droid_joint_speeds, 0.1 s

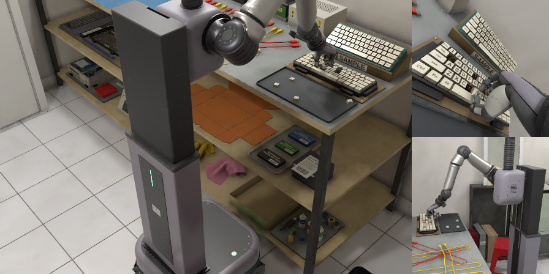R joints 132 2 7 111 -132 -23 145, 522 -141 48, -1 0 -100, 96 -26 -1, 5, tips 15 26 90, 15 51 91, 6 38 53, -8 35 47. Torso joints 800. Base. Camera -784 -1043 976, 50 60 -62, 75 -66 -4

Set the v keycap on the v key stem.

[-0.12, 0.19, 0.11, -0.11, -0.26, -0.01, -0.21, 1.00, 0.000, 0.000, 0.000, 0.000, 0.000, 0.000, 0.000, 0.000, 0.000, 0.000, 0.000, 0.000, 0.000, 0.000, 0.000, 0.00]
